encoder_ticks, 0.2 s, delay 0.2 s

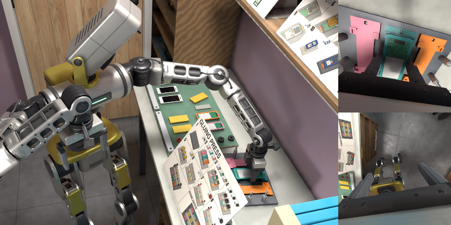R joints 107 41 -64 117 -59 115 -94, 307 -149 419, 0 0 -100, 0 -100 0, 110. L joints 84 58 -119 60 -74 59 55, 470 493 39, 0 0 -100, 84 -54 0, 57. Torso joints 464. Base. Camera 978 -427 1211, -57 49 -66, 62 78 5
3267,2515,1319,3379,1378,3359,981,110,3008,2709,689,2730,1207,2719,2679,57,464,0,0,2048

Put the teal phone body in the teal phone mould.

3267,2515,1319,3379,1378,3359,981,110,2995,2703,691,2719,1211,2712,2673,48,464,0,0,2048
